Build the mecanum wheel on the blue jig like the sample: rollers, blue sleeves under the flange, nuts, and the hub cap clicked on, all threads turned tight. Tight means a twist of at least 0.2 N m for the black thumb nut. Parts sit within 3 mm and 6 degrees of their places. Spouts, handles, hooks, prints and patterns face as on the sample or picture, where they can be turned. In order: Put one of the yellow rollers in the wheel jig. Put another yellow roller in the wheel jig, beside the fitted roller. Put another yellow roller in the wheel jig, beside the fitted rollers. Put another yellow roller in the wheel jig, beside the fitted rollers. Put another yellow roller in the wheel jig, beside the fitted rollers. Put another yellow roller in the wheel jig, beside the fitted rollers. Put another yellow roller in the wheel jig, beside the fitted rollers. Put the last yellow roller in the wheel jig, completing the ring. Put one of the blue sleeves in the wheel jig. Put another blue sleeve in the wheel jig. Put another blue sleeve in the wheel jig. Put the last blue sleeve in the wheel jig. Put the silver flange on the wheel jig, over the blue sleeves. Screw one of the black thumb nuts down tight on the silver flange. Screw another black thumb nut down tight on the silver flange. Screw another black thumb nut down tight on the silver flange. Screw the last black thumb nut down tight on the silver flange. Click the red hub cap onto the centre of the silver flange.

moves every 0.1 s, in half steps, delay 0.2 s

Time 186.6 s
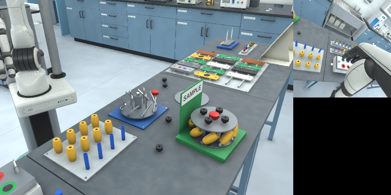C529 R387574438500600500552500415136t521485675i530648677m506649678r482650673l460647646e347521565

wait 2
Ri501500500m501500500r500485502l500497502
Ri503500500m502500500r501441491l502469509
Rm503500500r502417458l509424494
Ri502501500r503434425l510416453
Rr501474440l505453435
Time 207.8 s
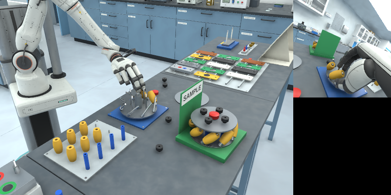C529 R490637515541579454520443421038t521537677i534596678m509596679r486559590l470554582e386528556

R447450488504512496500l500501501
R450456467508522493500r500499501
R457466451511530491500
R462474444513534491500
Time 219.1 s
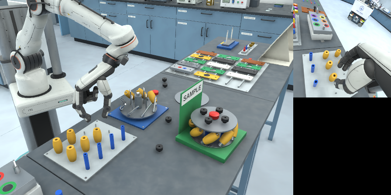C529 R452627443505598482402502481038t521536677i533596678m509596678r486557594l469556584e395538521

R496502500498500500500
hold
hold
R498514500
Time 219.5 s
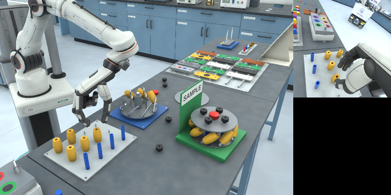C529 R451630442504598480402500480038t521536677i533596678m509596678r486557594l469556584e396539520

R496528500
R496538500
R496536502
R496534502
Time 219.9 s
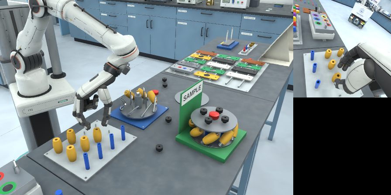C529 R451635442504598480402500480038t521536677i533596678m509596678r486557594l469556584e397540519

R498526502
R498512500
hold
R496498500
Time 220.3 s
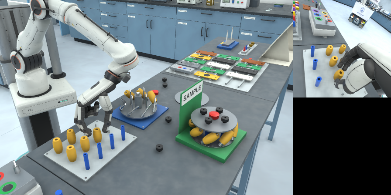C529 R451642442504598480402500480038t521536677i533596678m509596678r486557594l469556584e399541518

hold
Rt500504500i500496500m500496500
Rt500506500i500494500m500494500
Rt500506500i500494500m500494500
Rt500505500i500494500m500494500
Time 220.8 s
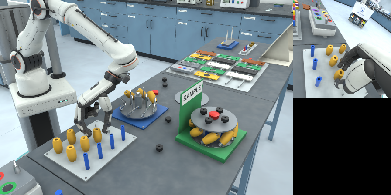C529 R451642442504598480402500480036t521537677i533595678m509595678r486557594l469556584e399541518

Rt500505500i500494500m500494500
Rt500501500i500494500m500494500
Rt500504499i500498499m499498499
Rt501509497i499497498m499497497r500500497l501500498
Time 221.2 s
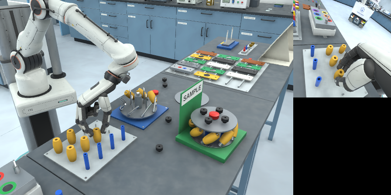C529 R451642442504598480402500480023t521543677i534587679m509588679r486557594l469556584e399541518

Rt502515496i499496498m499496497r500500496l501501496
Ri499494498m500495498r500500496
R498494500i499493498m500494498r500500496l501501496
R498476500t501512497r500500496l501501497
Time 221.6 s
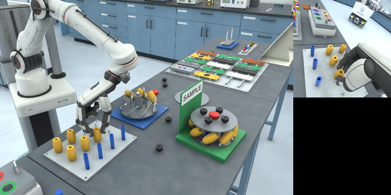C529 R451642442504598480402500480021t521545676i534587678m509587678r486557591l470556582e399541518

R498456502r500501496l500501497
R501444510506498498500r500501496l500501497
R505442520514496495500
R510456531522492493500r499501496l500501497
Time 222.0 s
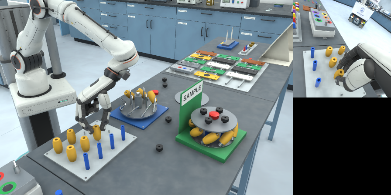C529 R451637442504598480402500480020t521545677i534587678m509587678r486557586l470557577e398540519

R513476543527490490500
R515486547531490490500
R515486547531490488500r500502498l500501498
R515486547531490488500
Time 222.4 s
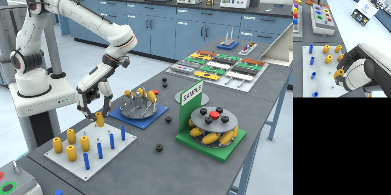C529 R454628449510599495403509475020t521545677i534587678m509587678r486558582l469559574e394537521

R515484547531490488500
R515484547531488490500
R515486547533488490500
R515488547533490488500
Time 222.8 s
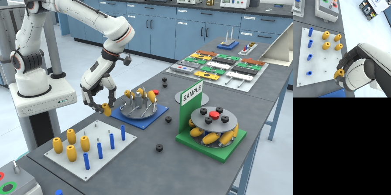C529 R459626461518597519407523472020t521545677i534587678m509587678r486560580l469560572e392536520

R515490547531490488500
R515490547529490490500
R515496547527492490500
R511510539518494493500
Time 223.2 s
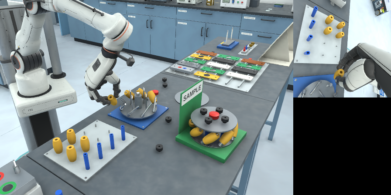C529 R463623473523587543412537471020t521545677i534587678m509587678r486560580l469560572e392537519

R504516530
R499510518502500500500
R498502506
hold
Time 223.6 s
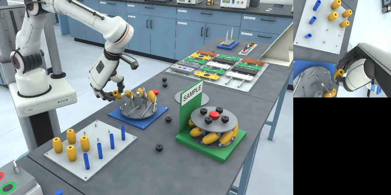C529 R467624482525580555415545473020t521545677i534587678m509587678r486560580l469560572e393537519

hold
R500504506
R503512514498500498500
R503514516
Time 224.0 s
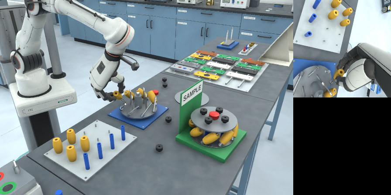C529 R467625483525580555415545473020t521545677i534587678m509587678r486560580l469560572e393537519

R501512514
R501516516
R501520522
R504526530
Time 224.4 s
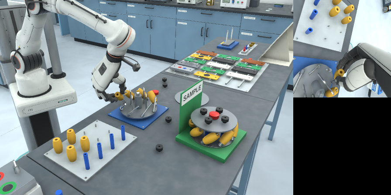C529 R468628485525580554415545473020t521545677i534587678m509587678r486560580l469560572e393537520

R504532534
R504530532
R501520522
R499508512
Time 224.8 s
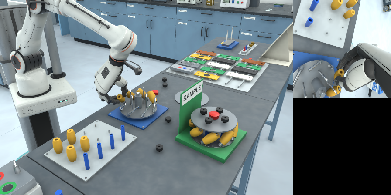C529 R469634491525580555415545473020t521545676i534586678m509587678r486560580l469560572e394537522

hold
hold
R498498500
Rt501509498i499495499m500496499r500501499
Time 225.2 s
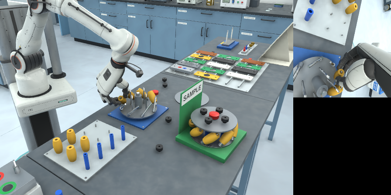C529 R470637495525580554415545473020t521545677i534586678m509587678r486560580l469560572e395537523

Rt500503499i500498499m500499499r500501500
R498496498t500499500i500501500m500501500r500499500
Rt500499500i500501500m500501500r500499500
R496494496t500498500i500502500m500502500
R493482484t500498500i500502500m500502500
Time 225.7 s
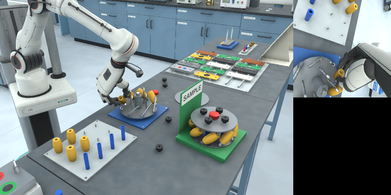C529 R470637494525580554415545473023t521544677i534588678m509588678r486560580l469560572e395537523

R488468469496500500500t500495500i500506500m500506500r500500502l500499502
R473466454488502503500t501495500i500507500m500506500r500499505
R458472447478504503500i500505500l501497507
R448478443468506502500r500498509l501498504
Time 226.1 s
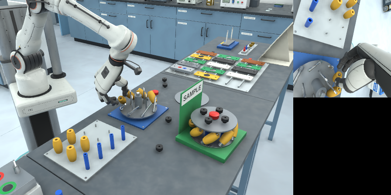C529 R468633489525581552415544472032t521540677i534593678m509593678r486560581l469559573e394536522

R442484444462506503500l501498507
R442486444462506505500r499499506l501499506
R442488444460506507500l501499505
R442490444460506507500r500500502
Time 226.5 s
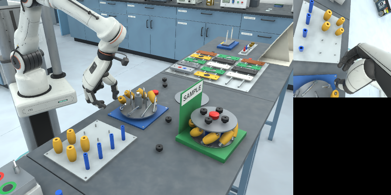C529 R457629476525592531413535466037t521537677i534596678m509596678r486557591l470556581e386531526

R442490446460506505500l500500501
R442490444460506505500r500500501
R442490444460506507500
R442492444460506507500
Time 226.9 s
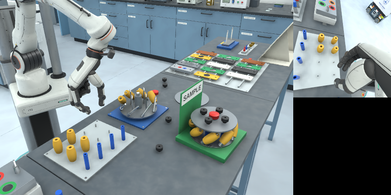C529 R445627462523597503410522462037t521537677i534596678m509596678r486557593l470555584e377526531

R444494446460506505500
R444496446462506505500
R451500451466506504500
R466518466476504504500
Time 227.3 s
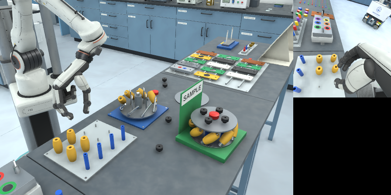C529 R433626448519595475408508461037t521537677i534596678m509596678r486557594l470555584e371524535

R483530487488504503500
R494524496
hold
hold
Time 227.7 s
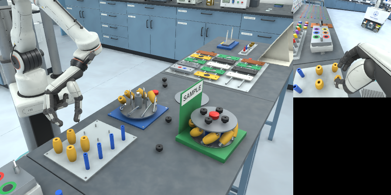C529 R427630441516591461407501463037t521537677i534596678m509596678r486557594l470555584e370523535

hold
R498514502
R496528502
R496538500
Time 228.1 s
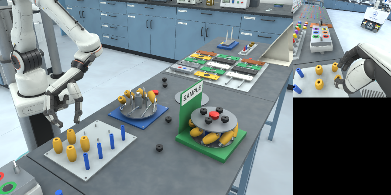C529 R427630441516591461407500463037t521537677i534596678m509596678r486557594l470555584e371524534

R498538500
R498534500
R498526500
R496512502
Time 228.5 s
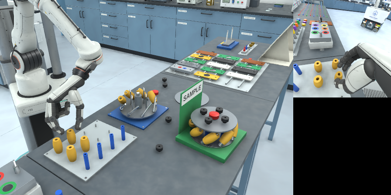C529 R427639441515591461407500463037t521537677i534596678m509596678r486557594l470555584e374525532

R498502502
R498498500
hold
Rt500503500i500496500m500496500
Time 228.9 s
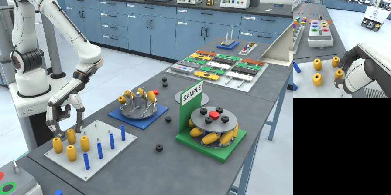C529 R427641441516591461407500463037t521537677i534596678m509596678r486557594l470555584e376526531

Rt500505500i500494500m500494500
Rt500505500i500494500m500494500
Rt500504500i500494500m500494500
Rt500504500i500494500m500494500
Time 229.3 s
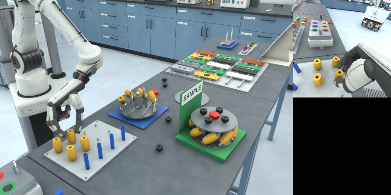C529 R426641441516591461407500463029t522541677i534591678m509591678r486557594l470555584e376526531

Rt500504500i500494500m500494500
Rt500502499i499498499m500498499
Rt500507498i499497498m500498498r500500498l501500498
Rt501512496i499495498m500496497r500500496l501501496
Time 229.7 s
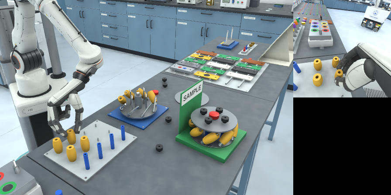C529 R426641441516591461407500463022t522543677i534586679m509585679r486557594l470555584e376526531

Rt501513496i499494498m500495497r500500496
R498494500i499493498m500494498r500500496l501501496
R498476500t501512497r500500496l501501497
R500456502500498500500r500501496l501501497
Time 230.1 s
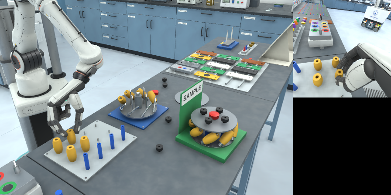C529 R426641441516591461407500463020t522545676i534586678m509586678r486557590l470556581e376526531

R508444505504492500500r500501496l500501497
R521446511510486501500
R535462516516482501500r500501496l500501497
R547478517520476501500
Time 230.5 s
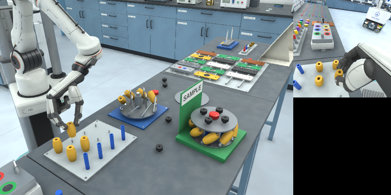C529 R428632442517592464409501459020t522544676i534586678m509586678r486558585l470558576e372524534

R551488519522472503500r499501497l500501497
R551488519524472502500
R552488521524472500500r499502498
R551488519524472500500
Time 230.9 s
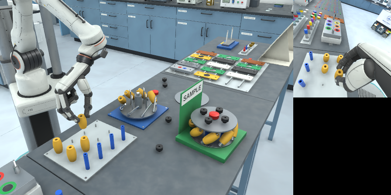C529 R439628447520596482417507444020t522544676i534586678m509586678r486559581l469559573e372524534

R551490519524472500500
R551490519522472501500
R552490521522472499500
R552488521524472498500
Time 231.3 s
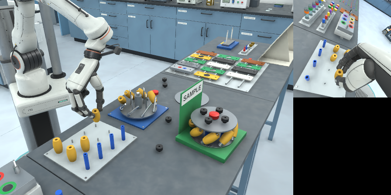C529 R451626452520598504430517430020t522544676i534586678m509586678r485560580l469559572e375525532

R553488518524472500500
R553490518524472500500
R554492520524472500500
R552492521524472500500
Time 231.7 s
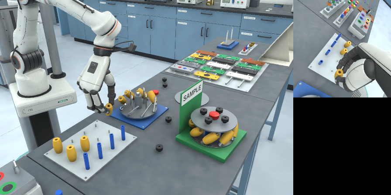C529 R463624457515596525446529421020t522544676i534586678m509586678r485560580l469559572e382529528

R554490520524472498500
R554490520524474498500
R550494521522474501500
R542498523520478501500
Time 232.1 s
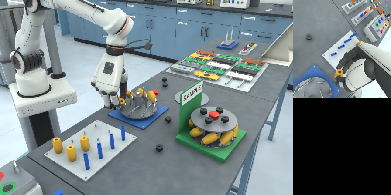C529 R475622463507589544462544418020t522544676i534586678m509586678r485560580l469559572e391535522

R520508525514486499500
R500518524506494498500
R491514515
hold
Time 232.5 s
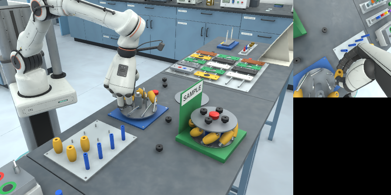C529 R482623468499583555473553420020t522545676i534586678m509586678r485560580l469559572e399542517

R496498500
hold
R496498502
R492502507500500498500
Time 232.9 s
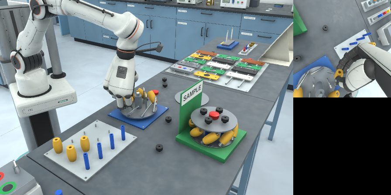C529 R481625470499583556474553420020t522545676i534586678m509586678r485560580l469559572e398541518

R489508513498500498500
R489512515
R489512513498500498500
R487514515
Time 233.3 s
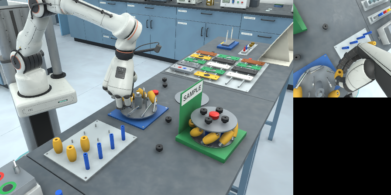C529 R480626471500584555474553419020t522545676i534586678m509586678r485560580l469559572e397540519

R485520521t502511497m499494497r500501499
R482528525
R480532529
R482528527
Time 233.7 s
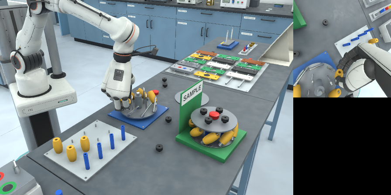C529 R478631475501584554475553419020t522544676i534586678m509585678r486560579l469559572e394537521

R485518519
R491510511
hold
hold
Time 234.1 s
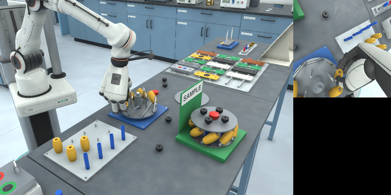C529 R474636480501584554475553419020t522544676i534586678m509585678r486561579l469559572e392535524

hold
Rt501506499i499497499m500497499
R498496500t501500500i500499500m500499500
Rt500499500i500501500m500501500
Rt500498500i500502500m500502500
Rt500498500i500502500m500503500
Rt500497500i500502500m500503500
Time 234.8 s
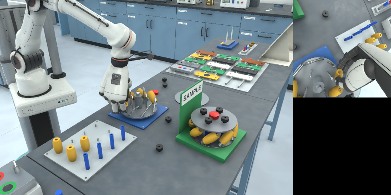C529 R474636480500584554475553419023t522543676i534588678m509586678r486561579l469559572e392535524

Rt500494500i500508500m500509500r500500504l501498505
Rt500496500r500498505l500498505
Ri499505500r500497510l501498508
Rt500499500
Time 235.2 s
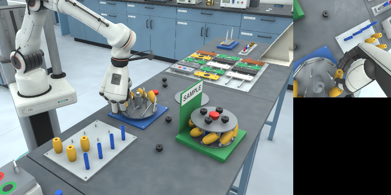C529 R475636480500584554475553419035t522538676i534594678m509594678r486560582l469558575e392535524

Rr500500505l500500504
Rr500500503l500500502
R501490492r500500503l500500502
R509474479
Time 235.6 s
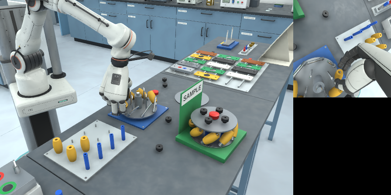C529 R475636480500584554475553419039t521537676i533597678m509597678r486558590l469557582e392535524

R498466464496504498500r500499502l501499502
R471468452488510495500
R442476444477514492500
R422482441471518490500
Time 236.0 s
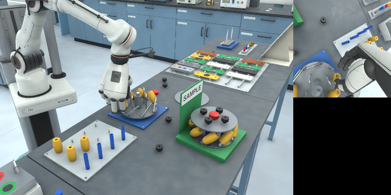C529 R475632474502585552473551418039t521536676i533597678m509597678r486557594l469556584e392535523

R414488442471520490500
R412492442469520490500
R412492444469520490500
R412492444469520490500
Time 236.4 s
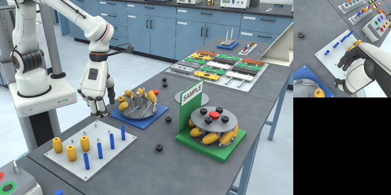C529 R459629460515593533465537414039t521536676i533597678m509597678r486557594l470555585e379527528

R414492444469520490500
R414494444469520492500
R414494444467522492500
R414496444467522490500
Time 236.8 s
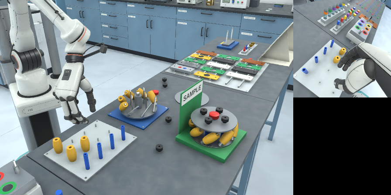C529 R441627447526596509455521413039t521536676i533597678m509597678r486557594l470555585e365522536

R416498446469520490500
R420500447471520492500
R437510458478516494500
R468526478488510497500
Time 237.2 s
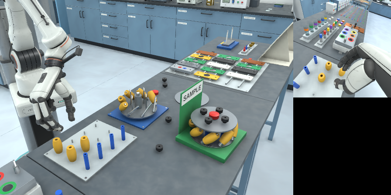C529 R423627433533593484443506418039t521536676i533597678m509597678r486557594l470555585e356520542

R489528493494506500500
R498516500
hold
hold
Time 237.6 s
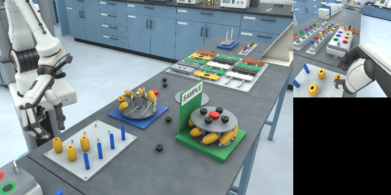C529 R417631428534591474438501421039t521536676i533597678m509597678r486557594l470555585e356520542

hold
R498514500
R498528500
R498538500
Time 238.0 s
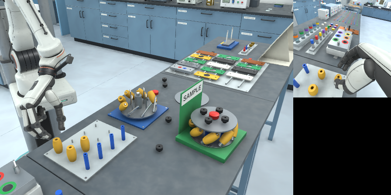C529 R417631428534590474438500422039t521536676i533597678m509597678r486557594l470555585e356520541

R498538500
R498534500
R498526500
R498514502
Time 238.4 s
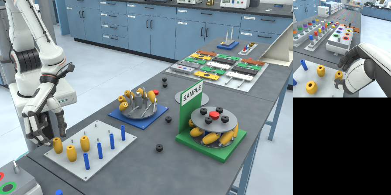C529 R417640428533591474438500422039t521536676i533597678m509597678r486557594l470555585e359521538

R498504502
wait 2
Rt500504500i500494500m500495500
hold
Ri500494500m500495500
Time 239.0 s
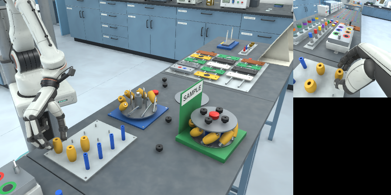C529 R417642428533591474438500422039t521536676i533597678m509597678r486557594l470555585e361522536

Rt500503501i500494500m500495500
Rt500503501i500494500m500495500
Rt500504500i500494500m500495500
Rt500501499i500499499m500495499
